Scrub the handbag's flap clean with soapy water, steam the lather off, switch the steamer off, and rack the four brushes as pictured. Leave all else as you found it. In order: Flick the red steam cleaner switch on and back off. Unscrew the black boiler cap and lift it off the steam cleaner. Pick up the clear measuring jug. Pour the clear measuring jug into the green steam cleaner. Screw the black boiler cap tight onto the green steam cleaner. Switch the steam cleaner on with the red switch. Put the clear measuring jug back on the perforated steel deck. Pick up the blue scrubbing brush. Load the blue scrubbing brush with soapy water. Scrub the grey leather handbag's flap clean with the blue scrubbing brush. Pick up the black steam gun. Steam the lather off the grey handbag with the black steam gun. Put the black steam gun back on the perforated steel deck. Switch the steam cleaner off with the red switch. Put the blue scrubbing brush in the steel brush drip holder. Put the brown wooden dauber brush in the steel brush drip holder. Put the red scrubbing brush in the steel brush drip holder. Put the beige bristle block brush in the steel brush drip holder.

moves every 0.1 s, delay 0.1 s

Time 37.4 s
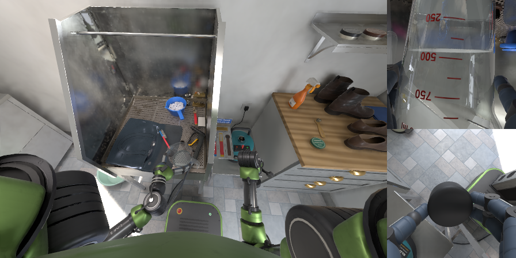C555 R587688296520590460428486432052t500463645i512532647m488531646e558657223 L489658315565528571427494568117t500568647i512436647m488432648e396633215 E505555

L519502469501518501500
L519503470501518501500
L519503470500518501500
L518504469500518501500i500531502m500516504
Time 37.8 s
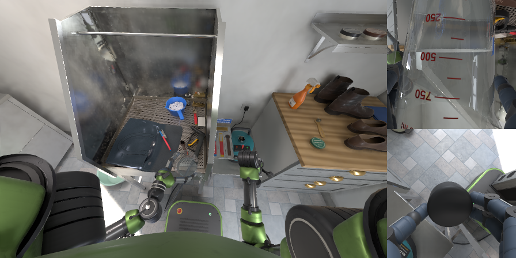C555 R587688296520590460428486432052t500463645i512532647m488530646e558657223 L495659306576528559441493580117t500568647i512436647m488432648e387628221 E505555

L518504469499518501500
L518506468498518501500
L517508469496517501500
L516510468495517503500
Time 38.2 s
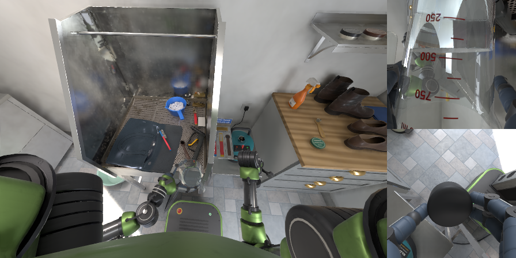C555 R587688296520590460428486432052t500463645i512532647m488530646e558657223 L501661295586530541459494591117t500568647i512436647m488432648e382625227 E505555

L515513469494516505500
L514517470494515507500
L513522474494513509500
L513528479494512511500
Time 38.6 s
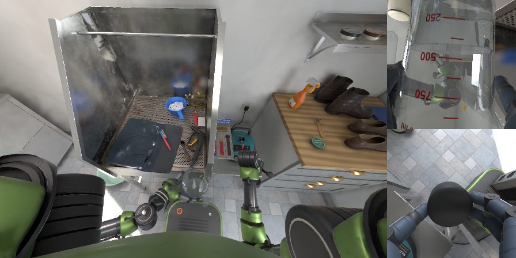C555 R587688296520590460428486432052t500463645i512532647m488530646e558657223 L506667285589538524475498597117t500568647i512436647m488432648e379625235 E505555

L510526485495509510500
L506517491
hold
Lt500474505i500532503
